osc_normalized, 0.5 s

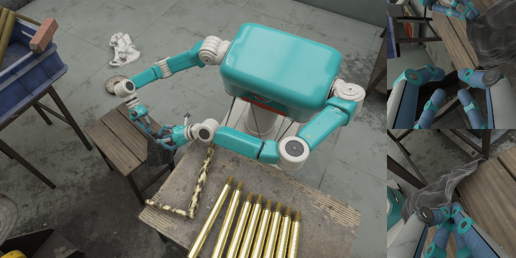R 468 -409 498, 31 68 -67, 11 -73 -68, 0, tips 0 -5 123, 7 0 128, 0 6 128, -5 0 127. L 518 -292 596, 26 -80 -54, -83 10 -55, 27, tips 0 20 123, 20 0 123, 0 -20 123, -20 0 123. Camera 936 76 1489, -49 -26 -83, -48 88 0

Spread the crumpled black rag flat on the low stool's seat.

[0.000, 0.000, 0.000, 0.000, 0.000, 0.000, 1.00, 0.000, 0.000, 0.000, 0.000, 0.000, 0.000, 0.000, 0.000, 0.000, 0.000, 0.000, 0.000, 0.000, 0.000, 0.000, 0.000, 0.000, 0.000, 0.58, 0.000, 0.000, 0.000, 0.000, 0.000, 0.000, 0.000, 0.000, 0.000, 0.000, 0.000, 0.000]
